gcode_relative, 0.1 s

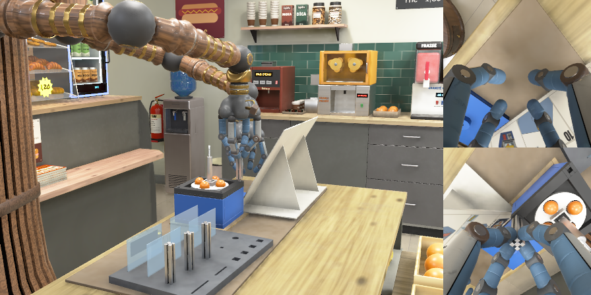R 730 -4 209, 0 0 -100, -96 27 0, 10, tips 0 -15 177, 16 0 177, 0 15 178, -14 0 178. L 721 331 87, 0 0 -100, 27 96 -1, 54, tips 0 36 179, 37 0 179, 0 -37 179, -36 0 179. Base. Camera 890 -1460 493, -14 97 -18, 99 14 -1

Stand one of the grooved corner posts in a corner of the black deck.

T1 G91 G1 X0.2 Y0.3 Z-2.7 A0.0 B0.0 C0.0 S0.0
T1 M100 (index) 0.3 -1.1 -0.2
T1 M100 (middle) -0.4 -0.1 0.9
T2 G91 G1 X0.0 Y0.0 Z0.0 A0.0 B0.0 C0.0 S53.8
